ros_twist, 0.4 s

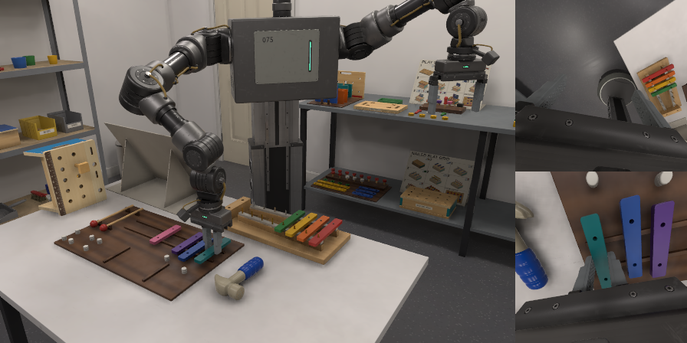R 501 -286 35, 0 0 -100, -67 -74 0, 23. L 537 353 401, 0 0 -100, 0 -100 0, 110. Base. Camera 1507 -284 643, -93 12 -36, 14 99 -3

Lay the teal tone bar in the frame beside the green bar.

right_twist: {linear: {x: -0.050, y: 0.096, z: 0.142}, angular: {x: 0.00, y: 0.00, z: -0.02}}
right_gripper: {position: 0.000}
left_twist: {linear: {x: 0.000, y: 0.000, z: 0.000}, angular: {x: 0.00, y: 0.00, z: 0.00}}
left_gripper: {position: 0.110}
cmd_vel: {linear: {x: 0.000, y: 0.000}, angular: {z: 0.000}}
